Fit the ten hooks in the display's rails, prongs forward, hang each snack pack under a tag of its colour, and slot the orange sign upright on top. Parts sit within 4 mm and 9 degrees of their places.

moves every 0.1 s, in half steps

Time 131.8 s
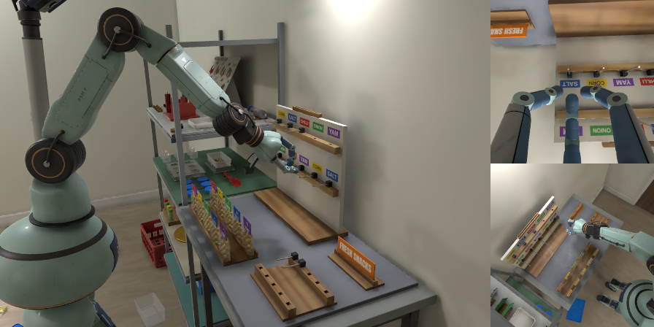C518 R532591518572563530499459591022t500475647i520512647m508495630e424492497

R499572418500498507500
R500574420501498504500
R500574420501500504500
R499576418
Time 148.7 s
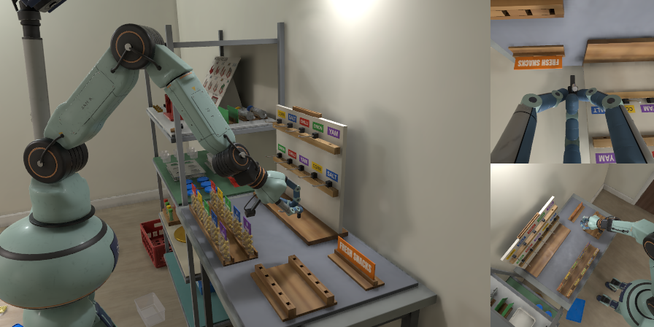C518 R533608493571564529499460592010t500485647i512509646m508495630e435500484

R520422550491512487500
R516438540489514488500
R513454530487514495500
R511464524486514500500
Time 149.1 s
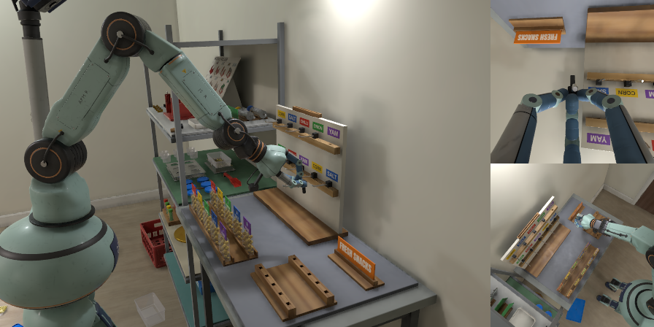C518 R536594502578560516505468594010t500485647i512510646m508495630e428494492

R510468522487514506500
R511470519490510514500
R511472516494506516500
R511472516498502518500
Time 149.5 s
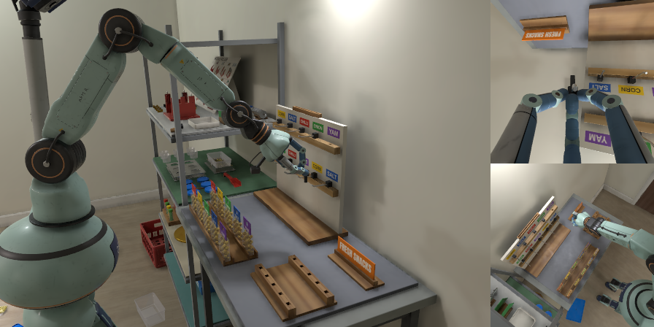C518 R539588506574567506514475596010t500485647i512510646m508495630e425492496

R511472519504496519500
R512470521511488516500
R515464526517484510500
R519456531518482502500
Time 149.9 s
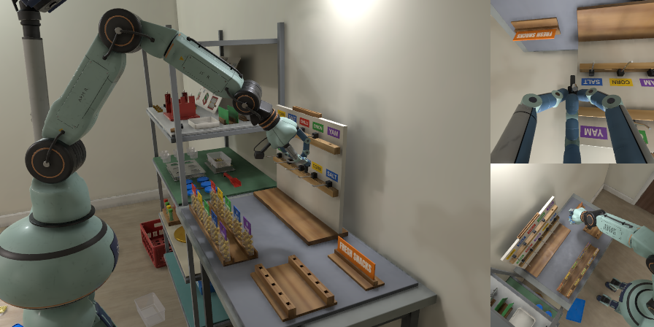C518 R541581511565575515511471595010t500485647i512510646m508495630e425492496

R523450537518482495500
R535440547518484488500
R543436553516486484500
R550448551511492488500
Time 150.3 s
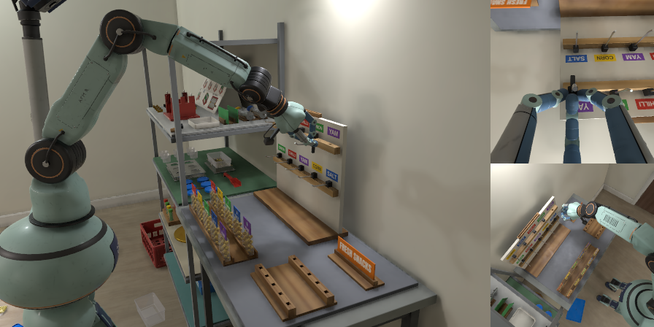C518 R548569521567567532497459591010t500485647i512510646m508495630e427493495

R552466544505496494500
R550486534
R542498522
R524502510
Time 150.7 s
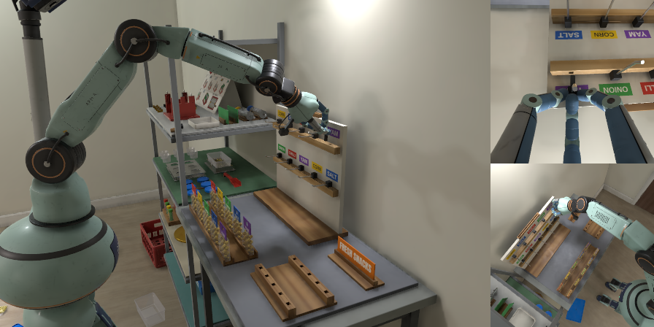C518 R558564529568565535495457590010t500485647i512510646m508495630e433499498

hold
R500500500501500497500
hold
R500500500
